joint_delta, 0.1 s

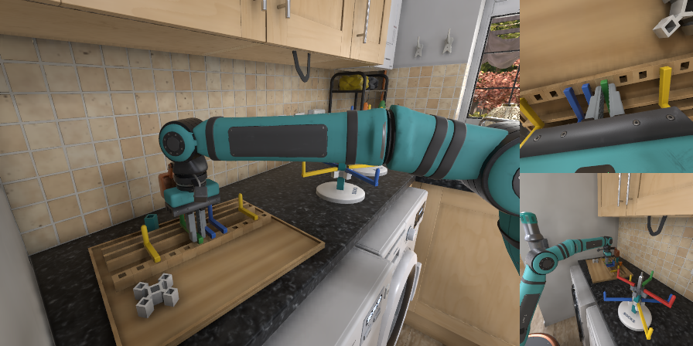R joints -46 25 68 0 87 33, 647 605 48, 0 0 -100, -22 98 0, 11. Base. Camera 132 698 363, 85 -43 -31, -46 -89 -2

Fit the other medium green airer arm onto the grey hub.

R501502463500535499489 B500500500
